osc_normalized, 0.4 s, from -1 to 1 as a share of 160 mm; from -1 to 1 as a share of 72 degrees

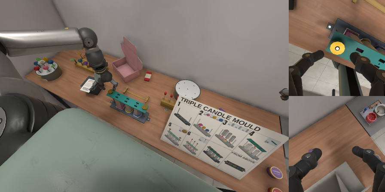R 601 -377 1133, 48 -33 -81, -49 -87 6, 52, tips 0 -36 145, 23 103 129, 0 34 146, -23 103 129. L 392 433 968, 0 -1 -100, 40 -91 1, 45, tips 0 32 145, 23 -97 134, 0 -30 147, -23 -101 131. Base. Head 29 56. Camera 116 35 1533, 49 27 -83, 48 -88 0

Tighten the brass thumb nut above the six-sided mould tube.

[0.000, 0.003, 0.001, 0.000, 0.000, 0.000, 0.16, 0.000, 0.000, 0.000, 0.000, 0.000, 0.000, 0.000, 0.000, 0.000, 0.000, 0.000, 0.000, 0.002, -0.089, 0.000, -0.002, 0.001, 0.023, 0.29, 0.000, 0.000, 0.000, 0.000, -0.009, -0.003, 0.000, 0.000, 0.000, 0.000, 0.000, 0.000, 0.000, 0.000, 0.000, 0.000, 0.000]
